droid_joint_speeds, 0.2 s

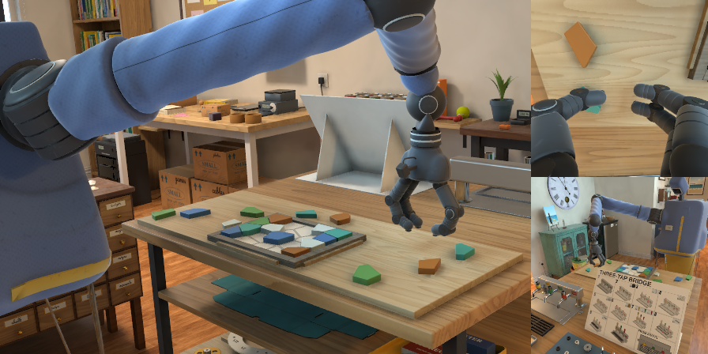R joints 120 54 -129 106 -71 14 45, 729 -426 901, -1 2 -100, -5 100 2, 39, tips 0 -32 159, 15 30 160, -15 30 160. Torso joints 617. Camera -273 -1321 1341, 55 80 -23, 81 -58 -6

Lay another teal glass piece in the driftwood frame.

[0.06, -0.07, -0.21, -0.40, 0.06, 0.17, -1.80, 0.74, 0.000, 0.000, 0.000, 0.000, 0.000, 0.000, 0.000, 0.000, 0.000, -0.009]
